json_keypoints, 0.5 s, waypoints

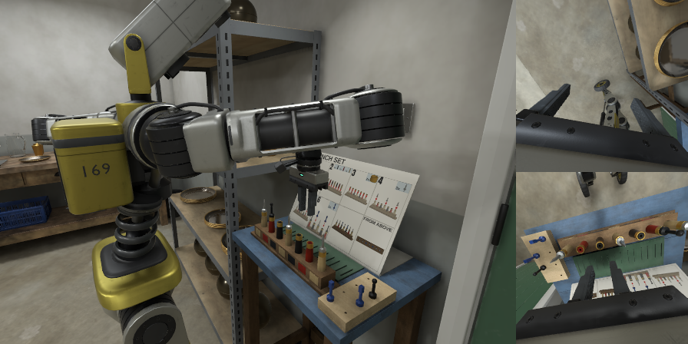R 418 -138 173, 0 1 -100, 7 100 1, 28. L 120 471 144, 0 0 -100, 78 -62 0, 110. Base. Camera -79 -628 482, 54 80 -28, 83 -56 -2
{"right": {"points": [418.1, -138.3, 292.7, 416.6, -161.7, 172.5, 419.7, -113.8, 172.8]}, "left": {"points": [120.1, 470.5, 263.6, 170.4, 430.2, 143.3, 68.9, 511.4, 143.8]}, "base": [0.0, 0.0, 0.000]}

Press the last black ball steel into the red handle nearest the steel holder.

{"right": {"points": [430.6, -319.0, 239.1, 428.9, -342.8, 119.1, 432.1, -294.9, 119.1]}, "left": {"points": [120.1, 470.4, 263.8, 170.3, 430.0, 143.5, 68.8, 511.3, 144.1]}, "base": [-0.1, 0.0, 0.000]}
